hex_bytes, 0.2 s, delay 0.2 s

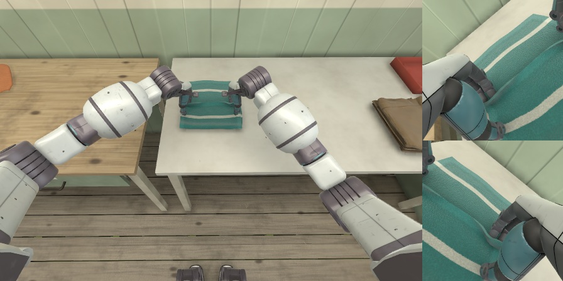R 106 665 603, 0 100 -3, -13 3 99, 50, tips 21 23 153, 30 93 155, 6 93 154. L -116 668 602, -1 100 -4, -13 -4 -99, 49, tips 21 -23 153, 30 -93 155, 6 -93 154. Base. Head 0 58. Camera 706, 0 85 53, 100 0 0

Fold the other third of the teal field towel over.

7FB82580B8008008008FE7FE7F08008018198007FF8198017F97DE8088008008009077FE81A8008017E28017FF7E7801800800800800800
